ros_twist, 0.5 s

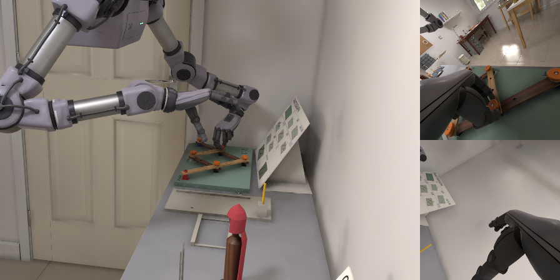R 351 -149 346, 70 8 -71, 60 48 64, 96, tips 15 -12 123, 26 105 124, 5 106 125, -16 106 122, -40 102 103. L 320 499 62, -1 -1 -100, 58 81 -2, 20, tips 19 -29 124, 22 -66 126, 5 -63 125, -12 -43 56, -28 -40 51. Base. Camera 444 -1348 690, -9 95 -31, 99 11 6

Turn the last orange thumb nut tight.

right_twist: {linear: {x: 0.000, y: 0.000, z: 0.000}, angular: {x: 0.00, y: 0.00, z: 0.00}}
right_gripper: {position: 0.096}
right_thumb: {thumb_x: 0.000, thumb_y: 0.000, thumb_z: 0.000}
right_index: {index_x: 0.000, index_y: 0.000, index_z: 0.000}
right_middle: {middle_x: 0.000, middle_y: 0.000, middle_z: 0.000}
right_ring: {ring_x: 0.000, ring_y: 0.000, ring_z: 0.000}
right_little: {little_x: 0.000, little_y: 0.000, little_z: 0.000}
left_twist: {linear: {x: 0.000, y: 0.000, z: 0.000}, angular: {x: 0.00, y: 0.00, z: 0.00}}
left_gripper: {position: 0.034}
left_thumb: {thumb_x: -0.005, thumb_y: 0.017, thumb_z: 0.001}
left_index: {index_x: 0.001, index_y: -0.014, index_z: 0.001}
left_middle: {middle_x: 0.000, middle_y: -0.019, middle_z: 0.001}
left_ring: {ring_x: 0.000, ring_y: 0.005, ring_z: 0.014}
left_little: {little_x: 0.000, little_y: 0.002, little_z: 0.007}
cmd_vel: {linear: {x: 0.000, y: 0.000}, angular: {z: 0.000}}
